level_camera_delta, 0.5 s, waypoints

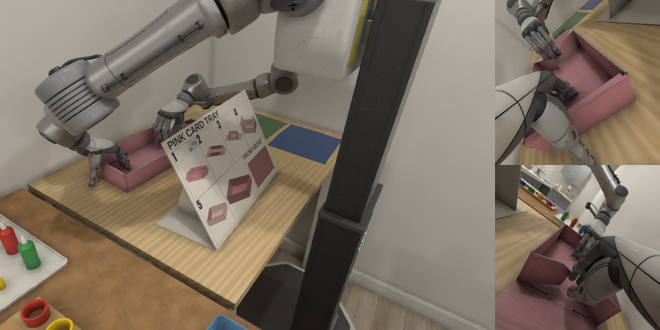R -246 582 1047, -21 93 -31, -51 -37 -77, 8, tips 16 38 135, 25 62 135, 7 63 136, -11 63 131. L -386 613 852, 1 100 2, -55 2 -83, 104, tips 9 10 133, 25 -112 135, 7 -113 135, -11 -113 132. Base. Camera 630, 4 54 84, 100 -7 0

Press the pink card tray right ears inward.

R465501493500500500501t500500500i500501500m500500500r499500501 L501506499497500501500t500500500i500500500m499497500r500500500 B500500500
